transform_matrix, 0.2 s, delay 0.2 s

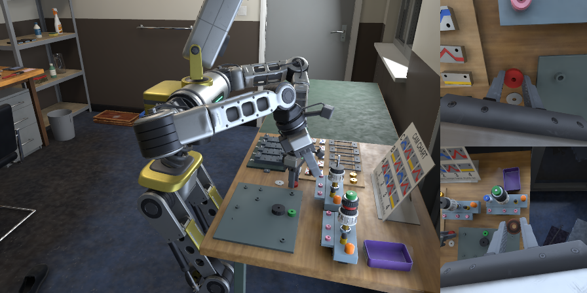R 447 -252 280, 45 12 -88, 26 -96 0, 25. L 365 114 14, 0 0 -100, -23 -97 0, 33. Base. Camera 472 -1044 703, -29 86 -43, 95 32 -2
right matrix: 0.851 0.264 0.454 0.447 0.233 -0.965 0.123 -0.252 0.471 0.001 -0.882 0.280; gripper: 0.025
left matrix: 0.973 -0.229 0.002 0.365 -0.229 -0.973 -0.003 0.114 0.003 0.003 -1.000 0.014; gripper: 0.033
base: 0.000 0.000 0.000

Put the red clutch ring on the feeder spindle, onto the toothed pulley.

right gripper: 0.013
left matrix: 0.973 -0.231 0.003 0.369 -0.231 -0.973 -0.004 0.112 0.004 0.003 -1.000 0.058; gripper: 0.023
